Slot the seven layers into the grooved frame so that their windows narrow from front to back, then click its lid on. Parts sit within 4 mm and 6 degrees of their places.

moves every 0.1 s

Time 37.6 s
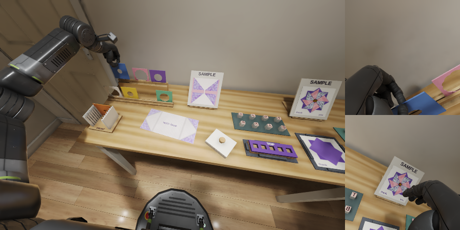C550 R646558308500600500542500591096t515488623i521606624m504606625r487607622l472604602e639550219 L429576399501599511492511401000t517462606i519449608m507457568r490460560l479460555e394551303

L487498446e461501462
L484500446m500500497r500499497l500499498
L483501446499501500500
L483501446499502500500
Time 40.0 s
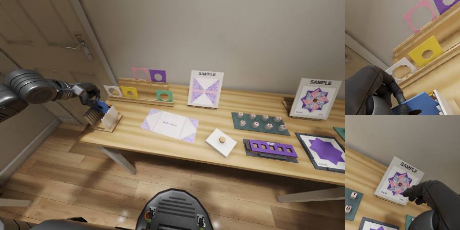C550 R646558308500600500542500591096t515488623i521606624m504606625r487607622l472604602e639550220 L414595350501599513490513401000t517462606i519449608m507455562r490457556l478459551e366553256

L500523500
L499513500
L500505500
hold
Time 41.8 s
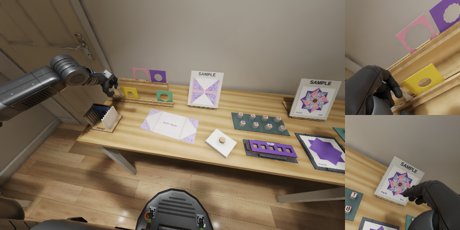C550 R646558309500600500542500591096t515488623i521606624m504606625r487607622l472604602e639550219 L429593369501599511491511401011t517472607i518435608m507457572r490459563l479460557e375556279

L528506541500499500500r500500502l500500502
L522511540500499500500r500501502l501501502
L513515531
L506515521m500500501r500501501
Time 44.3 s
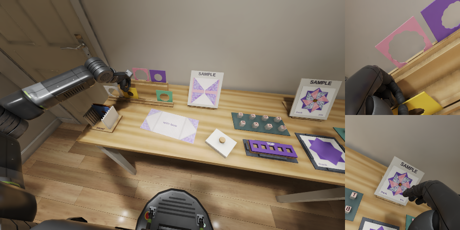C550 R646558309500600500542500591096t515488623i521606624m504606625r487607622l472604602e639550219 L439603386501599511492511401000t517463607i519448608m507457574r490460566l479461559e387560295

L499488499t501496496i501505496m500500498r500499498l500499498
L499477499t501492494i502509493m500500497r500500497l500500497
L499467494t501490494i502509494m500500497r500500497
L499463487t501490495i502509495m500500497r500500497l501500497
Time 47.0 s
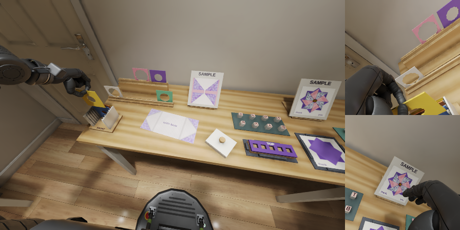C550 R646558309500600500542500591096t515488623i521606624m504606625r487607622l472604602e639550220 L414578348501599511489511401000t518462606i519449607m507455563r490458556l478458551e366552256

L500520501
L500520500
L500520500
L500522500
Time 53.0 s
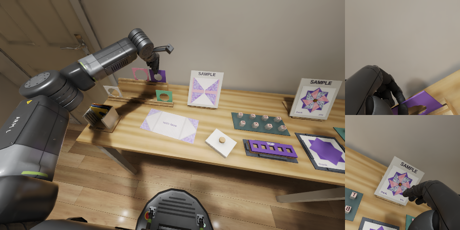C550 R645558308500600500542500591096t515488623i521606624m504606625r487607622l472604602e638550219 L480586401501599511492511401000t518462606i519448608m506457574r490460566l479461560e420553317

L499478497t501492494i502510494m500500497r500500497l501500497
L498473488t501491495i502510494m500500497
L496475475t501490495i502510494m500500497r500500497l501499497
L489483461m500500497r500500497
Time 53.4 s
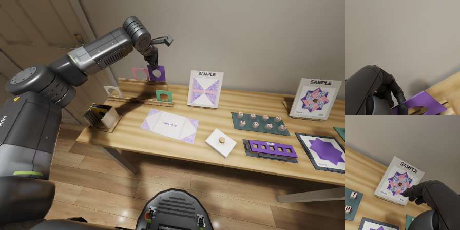C550 R645558308500600500542500591096t515488623i521606624m504606625r487607622l472604602e638550219 L479578397501599511492511401000t518462606i520449608m506457570r490460562l479460557e417548316

L481490453m500500497l500500498
L468498454m500500497r500500497l500500498e456500477
L458500461e454500472
L451500466499501500500i502510493m500500497r500499497l500499498
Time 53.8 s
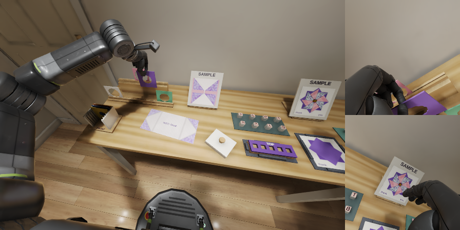C550 R645558309500600500542500591096t515488623i521606624m504606625r487607622l472604602e638550219 L469576380501599512492512401000t518462606i519449608m506457567r490460559l479460554e401548308

L449501467
L449501468m500499497l500499498
L449500468
L449500468499501500500t502489494r499499499
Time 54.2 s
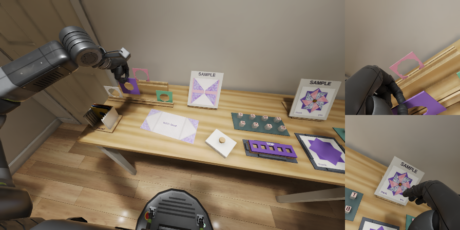C550 R646558309500600500542500591096t515488623i521606624m504606625r487607622l472604602e639550219 L447577366501599511491511401000t517462606i519449608m506456563r490459557l478459552e384550293

L449500468
L449500468500501500500
L450500468500501500500m500499499r500498499
L451500469
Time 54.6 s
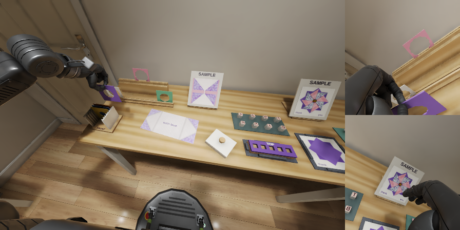C550 R646558309500600500542500591096t515488623i521606624m504606625r487607622l472604602e639550219 L427577354501599511490511401000t517462606i519449608m506455563r490457556l478459551e371552272

L454500471
L463500477
L473500483
L486500491
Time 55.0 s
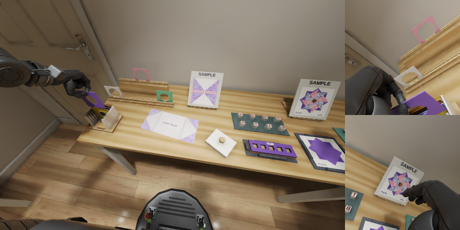C550 R646558309500600500542500591096t515488623i521606624m504606625r487607622l472604602e639550220 L415577346501599511489511401000t517462606i519449608m506455562r490457556l478459551e366552255

hold
hold
hold
hold
hold
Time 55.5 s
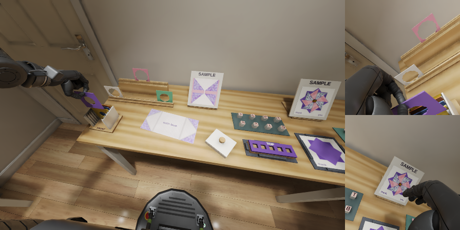C550 R646558309500600500542500591096t515488623i521606624m504606625r487607622l472604602e639550220 L413577345501599511489511401000t517462606i519449608m506455562r490457556l478459551e366552254

L500500501
L500500501500501500500
hold
hold
L499507500501499501500
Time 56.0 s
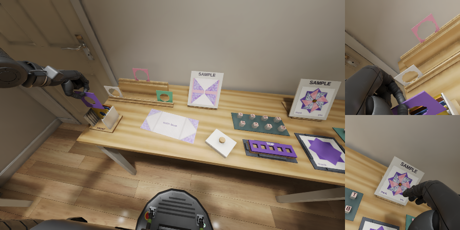C550 R646558309500600500542500591096t515488623i521606624m504606625r487607622l472604602e639550220 L413577345501599511489511401000t517462606i519449608m506455562r490457556l478459551e366552254

L499514499502499502500
L500519499
L500519499
L500520500
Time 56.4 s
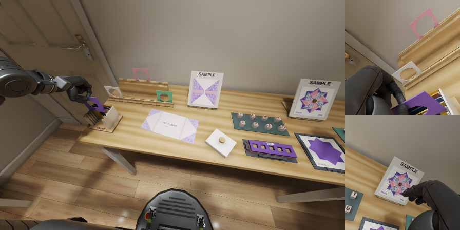C550 R646558309500600500542500591096t515488623i521606624m504606625r487607622l472604602e639550220 L413584345499599513489513401000t517462606i519449608m506455562r490457556l478459551e365552252

L500522500
L500527500
L499530500
L499529500
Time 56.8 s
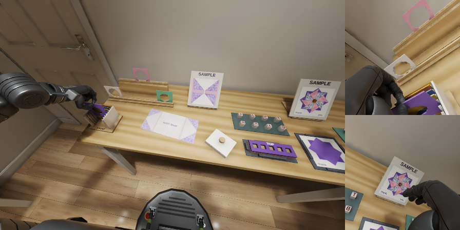C550 R646558309500600500542500591096t515488623i521606624m504606625r487607622l472604602e639550220 L413593345499599513489512401000t517462606i519449608m506455562r490457556l478459551e365552250

L500523500
L500513500
hold
hold
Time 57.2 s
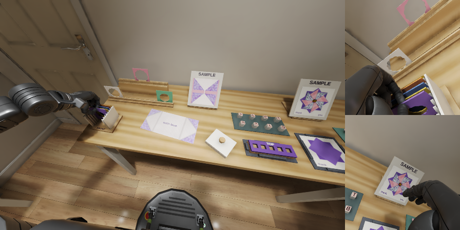C550 R646558309500600500542500591096t515488623i521606624m504606625r487607622l472604602e639550220 L413600345499599513489513401000t517462606i519449608m506455562r490457556l478459551e365553250

hold
L500500500t501495498i501506497
L500501500t500501500i500501500
Li500499500
L500498500t500502500i500498500
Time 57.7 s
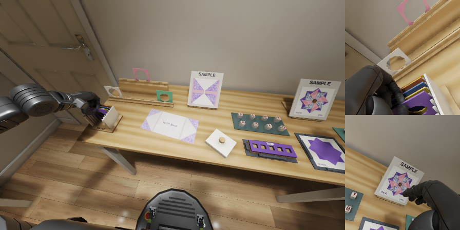C550 R646558309500600500542500591096t515488623i521606624m504606625r487607622l472604602e639550220 L413601345499599513489513401000t517463606i519448608m506455562r490457556l478459551e365553250

L503489501t500502500i500497500
L508480503t500503500i500497500
L524480509t500508500i499490500m500501504r500502504l500501502
L540485515t500509500i498489499m500502507r500501503l500502505
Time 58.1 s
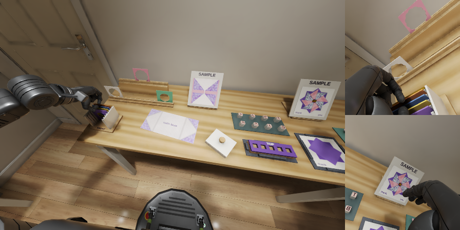C550 R646558309500600500542500591096t515488623i521606624m504606625r487607622l472604602e639550220 L419595347500599513489513401005t517468606i519441608m506456564r490458558l478459552e366553254

L552493519500499500500t500505500m500501508r500502507e513505553
L555497521i499496500m500501507r500500504e519503557
L556499521500499500500m500500505r500500504l501500502e524501558
L556500520499499499500r500500502l501500502e529502557
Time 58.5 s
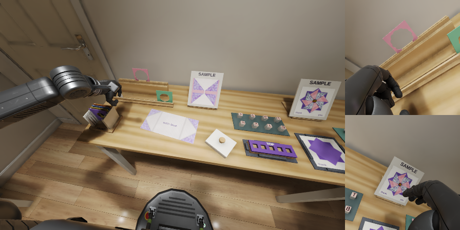C550 R646558309500600500542500591096t515488623i521606624m504606625r487607622l472604602e639550219 L441593355500599512490512401011t517471606i517435608m506457573r490459563l478461557e373555276

L555500519r500500502e533502554
L554499520m500500501l500500502e537501551
L555499520r500501501e539501547
L556499520500499499500r500501501e542501544
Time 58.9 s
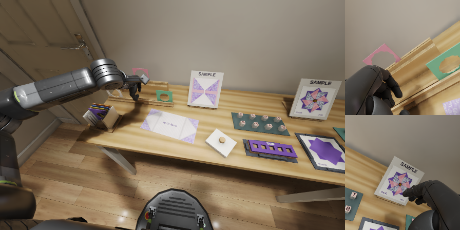C550 R646558309500600500542500591096t515488623i521606624m504606625r487607622l472604602e639550219 L463593363500599511491511401011t517471606i517435608m506457574r490459565l478461559e387555296

L555499519r500501501e545500540
L554500519e547500536
L549505522r500500501
L541510525500499500500
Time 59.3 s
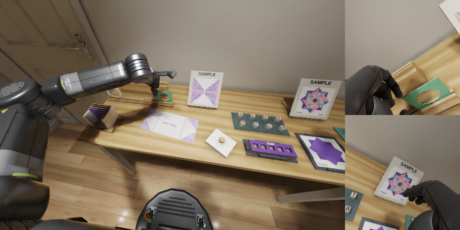C550 R646558308500600500542500591096t515488623i521606624m504606625r487607622l472604602e638550219 L482594370500599511492511401011t517471606i517435608m506457574r490460566l478461559e405555311

L526515524
L512515519
L502511511
hold
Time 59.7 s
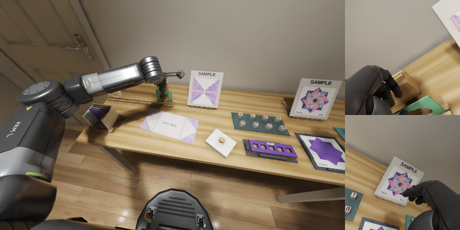C550 R645558308500600500542500591096t515488623i521606624m504606625r487607622l472604602e638550219 L489600378500599511493511401011t517471606i517435608m506457574r490460566l478461559e414558315

hold
hold
hold
hold
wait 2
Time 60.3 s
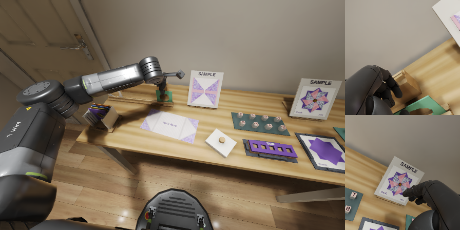C550 R645558308500600500542500591096t515488623i521606624m504606625r487607622l472604602e638550219 L489600378500599511493511401011t517471606i517435608m506457574r490460566l478461559e414558315

L498498498
hold
hold
hold
L499504500500501499500t500497500i500503500
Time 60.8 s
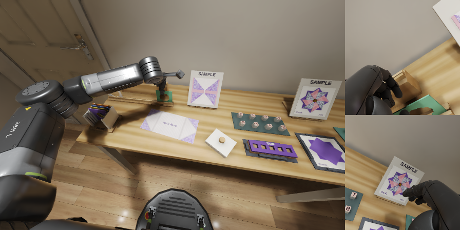C550 R645558308500600500542500591096t515488623i521606624m504606625r487607622l472604602e638550219 L489600378500599511493511401011t517471606i517435608m506457574r490460566l478461559e414558315

L499508500t500495500i501505500
L499510500i501505500
L499508499i501505500
Li500505500
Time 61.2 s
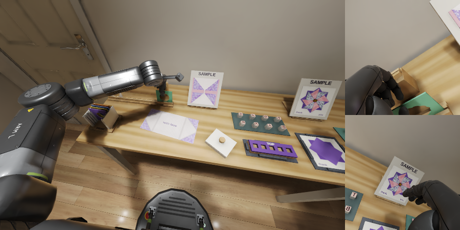C550 R645558308500600500542500591096t515488623i521606624m504606625r487607622l472604602e638550219 L489603378501599511492511401003t517467606i518440608m506457574r490460566l478461559e414560314

L499501499t500499500i500505500
Lt500498500i500505500
Lt500497500i501505499
Lt500497500i501505499
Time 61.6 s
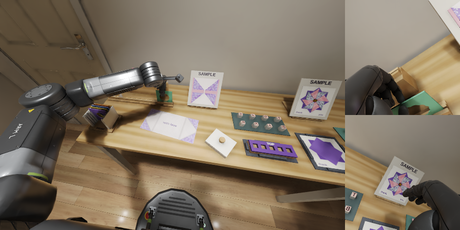C550 R645558308500600500542500591096t515488623i521606624m504606625r487607622l472604602e638550219 L489604378501599511492511401000t517465606i519446608m506457574r490460566l478461559e414560314

Lt500497500
Lt500497500i500502500
L499496499t500500499i500501499
L499487499t501496497i501505497m500500498r500500498l501500499
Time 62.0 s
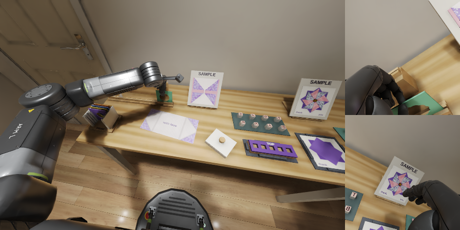C550 R645558308500600500542500591096t515488623i521606624m504606625r487607622l472604602e638550219 L489604378501599511492511401000t517463607i519448608m506457574r490460566l478461559e414560314

L499477498t501492495i502509494m500500497r500500497l501500497e500486501
L499469495t501491494i502509494m500500497
L498464489t501490495i502510494m500500497r500500497
L497460478m500500497r500500497l501500498
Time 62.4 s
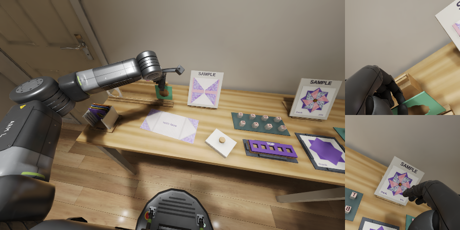C550 R645558308500600500542500591096t515488623i521606624m504606625r487607622l472604602e638550219 L489593376501599511492511401000t518462606i519449607m506457571r490460563l479461557e413555314

L494458470m500500497l501500498
L484463465m500500497r500500497l500500498
L472468466m500500497l500500498e473482484
L458480472
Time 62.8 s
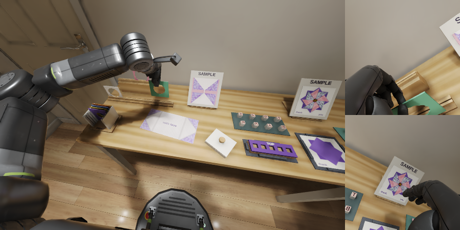C550 R645558308500600500542500591096t515488623i521606624m504606625r487607622l472604602e638550219 L483578364501599511492511401000t517463606i519450608m507457567r490460560l479461554e405548311

L450490478499501500500m500500497r500499497l500499498
L445498482
L444499484500501500500
L443500484m500499499r499499499l500499499
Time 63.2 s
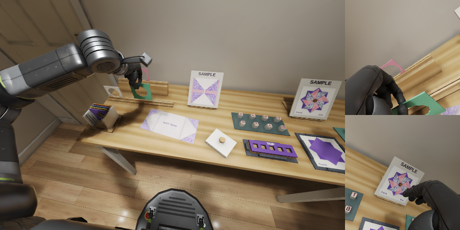C550 R645558309500600500542500591096t515488623i521606624m504606625r487607622l472604602e639550219 L463576356501599511491511401000t517463606i519450608m507457564r490459557l479460552e388549297

L444500484500501500500
L444500483
L445500483m500499499r500498499l500499499
L444501484
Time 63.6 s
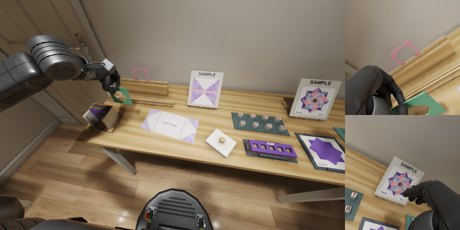C550 R646558309500600500542500591096t515488623i521606624m504606625r487607622l472604602e639550219 L444576351501599511490512401000t517463606i519450608m507456563r490458557l478459551e374551278

L445500485499501501500
L446500485
L449500486
L459500489
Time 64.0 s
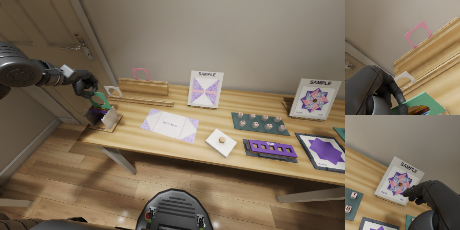C550 R646558309500600500542500591096t515488623i521606624m504606625r487607622l472604602e639550220 L420577344501599511489511401000t517463606i519450608m507455562r490457556l478458551e366552258

L470500492
L484500496
L494500499500500500500
hold
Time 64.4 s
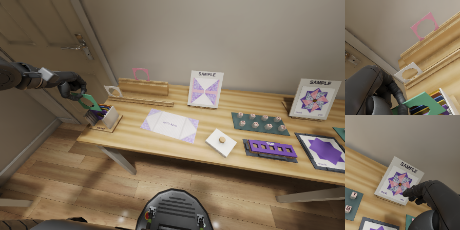C550 R646558309500600500542500591096t515488623i521606624m504606625r487607622l472604602e639550220 L412577342501599511489511401000t517463606i519450608m507455562r490457556l478458551e365552251

hold
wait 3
L501500501
hold
hold
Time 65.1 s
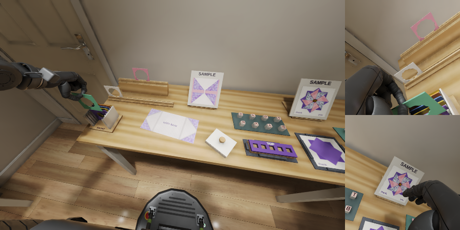C550 R646558309500600500542500591096t515488623i521606624m504606625r487607622l472604602e639550220 L413577342501599511489511401000t517463606i519450608m507455562r490457556l478458551e365552251

hold
L500507500501500499500
L500514501502500499500
L499519500
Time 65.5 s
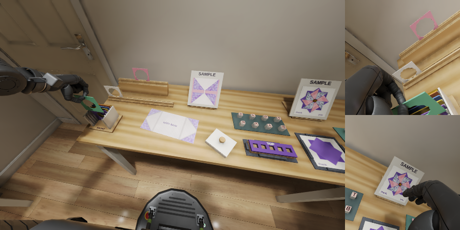C550 R646558309500600500542500591096t515488623i521606624m504606625r487607622l472604602e639550220 L413581343502599512489512401000t517463606i519450608m507455562r490457556l478458551e365552250

L500519500
L500520500
L500522500
L499526500
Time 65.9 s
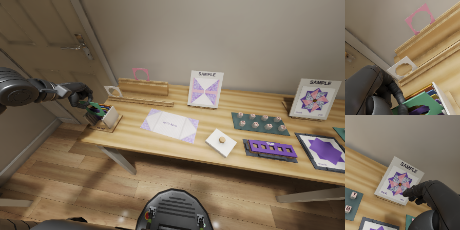C550 R646558309500600500542500591096t515488623i521606624m504606625r487607622l472604602e639550220 L413589342502599512489513401000t517463606i519450608m507455562r490457556l478458551e365552248

L499530500
L500528500
L500523500
L500513500
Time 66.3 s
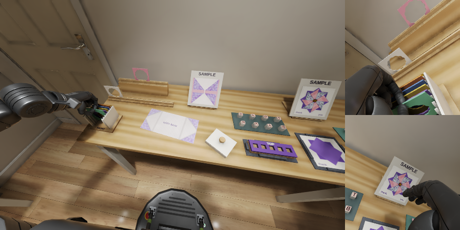C550 R646558309500600500542500591096t515488623i521606624m504606625r487607622l472604602e639550220 L413600342502599512489513401000t517462606i519449608m507455562r490457556l478458551e365552247

L500505500
hold
L500500500
hold
Lt501495498i501505497
L500500500t500499500i500501500
Lt500501500i500499500
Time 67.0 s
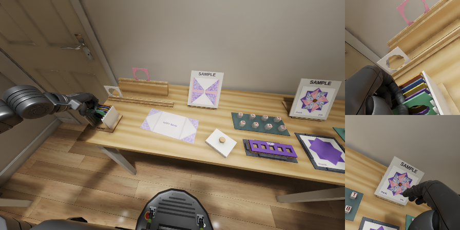C550 R646558309500600500542500591096t515488623i521606624m504606625r487607622l472604602e639550220 L413600343502599512489513401000t517463606i519449608m507455562r490457556l478458551e365552247

Lt500502500i500498500
L500494502t500503500i500497500
L500485504t500503500i499497500
L500480516500499500500t500508501i498489500m500501504r500502503l500502503
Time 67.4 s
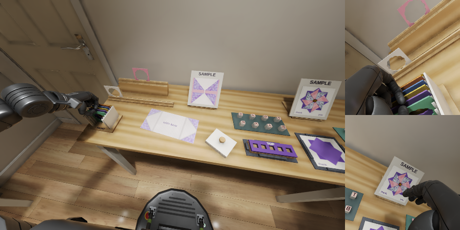C550 R646558309500600500542500591096t515488623i521606624m504606625r487607622l472604602e639550220 L413599343502599512489513401000t517465606i519447608m507455562r490457556l478458551e365552248

L500482533t500508500i499488500m500501506r500503504l500501503
L500489548t500505500i499491500r500502505l501502506
L500495555499499500500t500501500m500500506r500502504l501500504e511503550
L500499557499498501500t500499500m500500506r500500505l500500503
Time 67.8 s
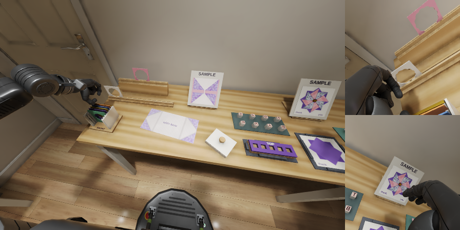C550 R646558309500600500542500591096t515488623i521606624m504606625r487607622l472604602e639550220 L413593359502599511490512401012t517472607i518435608m507456569r490460561l478460556e368554263

L500499557500498501500r500500504l500500502
L501504555r500499503
L501509552500499500500r500500502
L501514543l500500501
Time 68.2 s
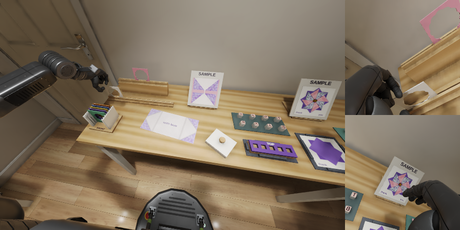C550 R646558309500600500542500591096t515488623i521606624m504606625r487607622l472604602e639550219 L413595381501599510492510401011t517471607i518435608m507456574r490460565l478460558e376555281

L500516532
L499514518501499501500
Ll501501501
hold
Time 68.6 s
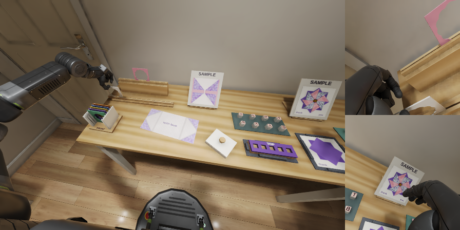C550 R646558309500600500542500591096t515488623i521606624m504606625r487607622l472604602e639550219 L414600390501599510493510401011t517471607i518435608m507456574r490460566l478460559e381557288

hold
L500499499
hold
hold
L500504499t500495500i500505500
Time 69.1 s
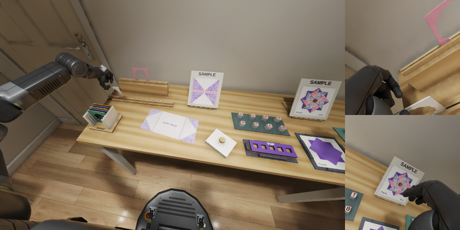C550 R646558309500600500542500591096t515488623i521606624m504606625r487607622l472604602e639550219 L414600390500599511493511401011t517471607i518435608m507456574r490460566l479461559e381557288

L500508498500501500500
L500510498i501505500
L499508499t500498500i501505500
Li501505500
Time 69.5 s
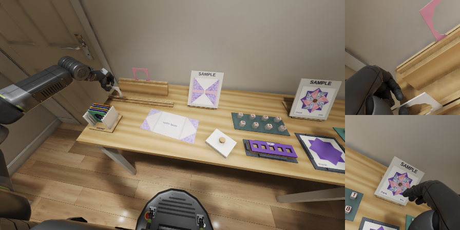C550 R646558309500600500542500591096t515488623i521606624m504606625r487607622l472604602e639550219 L414603390500599511492511401003t517466607i518441608m507456574r490460566l479461559e381558288

Lt500498500i500505500
L500499499t500497500i500505500
Lt500497500i500505500
Lt500497500
